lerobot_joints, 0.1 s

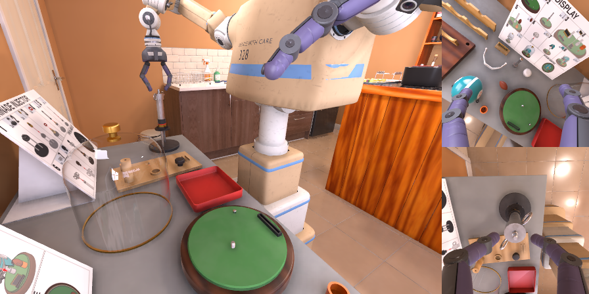R joints 140 50 -132 125 -72 23 -18, 317 -347 1044, 0 0 -100, -100 8 0, 46, tips 0 -32 146, 0 31 147. L joints 19 112 2 140 -66 2 -87, 345 436 1114, 55 3 -83, 54 -78 33, 126, tips 0 75 146, 0 -74 147. Torso joints 535. Base. Camera 520 516 1139, -46 -80 -39, -87 50 1
{"right_j1.pos": 140.0, "right_j2.pos": 50.2, "right_j3.pos": -132.0, "right_j4.pos": 124.8, "right_j5.pos": -72.2, "right_j6.pos": 23.4, "right_j7.pos": -18.5, "right_grip.pos": 36, "right_thumb_x.pos": 0.0, "right_thumb_y.pos": -31.7, "right_thumb_z.pos": 146.0, "right_index_x.pos": 0.0, "right_index_y.pos": 30.8, "right_index_z.pos": 146.8, "left_j1.pos": 19.1, "left_j2.pos": 112.2, "left_j3.pos": 2.5, "left_j4.pos": 139.9, "left_j5.pos": -66.3, "left_j6.pos": 2.3, "left_j7.pos": -87.0, "left_grip.pos": 100, "left_thumb_x.pos": 0.0, "left_thumb_y.pos": 74.6, "left_thumb_z.pos": 146.0, "left_index_x.pos": 0.0, "left_index_y.pos": -74.1, "left_index_z.pos": 146.5, "t1.pos": 535.1, "forward.pos": 0.0, "left.pos": 0.0, "turn_left.pos": 0.0}

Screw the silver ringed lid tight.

{"right_j1.pos": 140.7, "right_j2.pos": 49.7, "right_j3.pos": -133.1, "right_j4.pos": 124.9, "right_j5.pos": -71.4, "right_j6.pos": 23.6, "right_j7.pos": -46.2, "right_grip.pos": 36, "right_thumb_x.pos": 0.0, "right_thumb_y.pos": -30.9, "right_thumb_z.pos": 146.2, "right_index_x.pos": 0.0, "right_index_y.pos": 30.7, "right_index_z.pos": 146.8, "left_j1.pos": 19.1, "left_j2.pos": 112.2, "left_j3.pos": 2.5, "left_j4.pos": 139.9, "left_j5.pos": -66.3, "left_j6.pos": 2.3, "left_j7.pos": -87.0, "left_grip.pos": 100, "left_thumb_x.pos": 0.0, "left_thumb_y.pos": 74.6, "left_thumb_z.pos": 146.0, "left_index_x.pos": 0.0, "left_index_y.pos": -74.1, "left_index_z.pos": 146.5, "t1.pos": 535.1, "forward.pos": 0.1, "left.pos": 0.2, "turn_left.pos": 0.0}
